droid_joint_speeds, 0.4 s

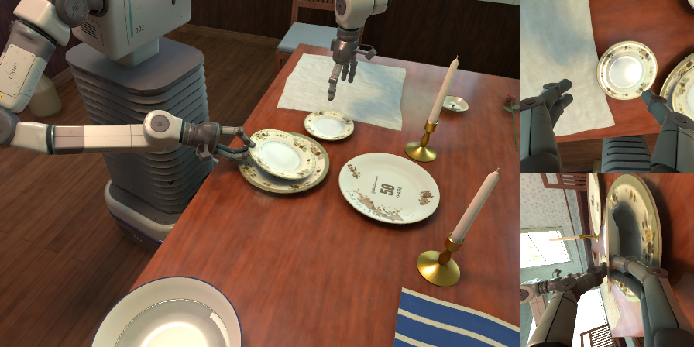R joints 6 56 -35 123 -19 -13 -120, 563 -166 74, 78 56 -29, -23 -17 -96, 0, tips 0 -3 144, 12 12 145, -12 11 145. L joints 98 30 -86 67 -94 90 -53, 672 153 126, 0 0 -100, 0 -100 0, 100, tips 0 59 146, 12 -58 147, -12 -59 147. Torso joints 178. Camera 992 -799 714, -38 61 -70, 85 53 0

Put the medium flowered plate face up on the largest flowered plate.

[0.76, 0.35, -0.73, 0.16, 0.74, -0.51, -0.25, 1.00, 0.000, 0.000, 0.000, 0.000, 0.000, 0.000, 0.000, 0.000, 0.000, 0.00, 0.00, 0.00, 0.00, 0.00, 0.00, 0.00, 0.21, 0.000, 0.000, 0.000, 0.000, 0.000, 0.000, 0.000, 0.000, 0.000, 0.000]
